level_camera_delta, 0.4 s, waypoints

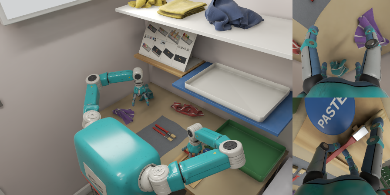R 185 1128 917, 1 100 0, -73 0 -68, 11, tips 0 -12 122, 86 0 116, 0 11 123, -83 0 118. L -123 1012 1352, 0 100 0, -73 0 -68, 126, tips 0 73 123, 73 0 123, 0 -73 123, -73 0 123. Base. Camera 1153, -5 59 80, 100 8 0

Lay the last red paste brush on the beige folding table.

R500497500500500500489t500517489i496500502m500476483r506500502 L500500500
